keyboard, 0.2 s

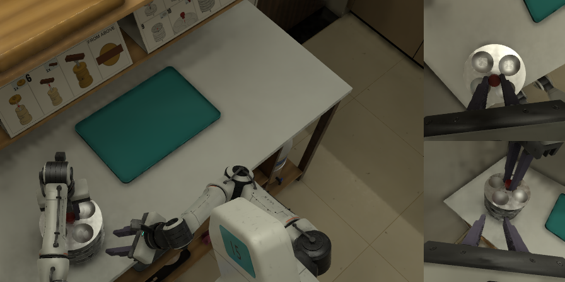R -123 1522 591, -64 75 18, 27 0 96, 46. L -257 1530 667, 0 100 1, 96 0 29, 30. Base. Camera 2466, 8 85 52, 100 -10 0

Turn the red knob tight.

L> z10
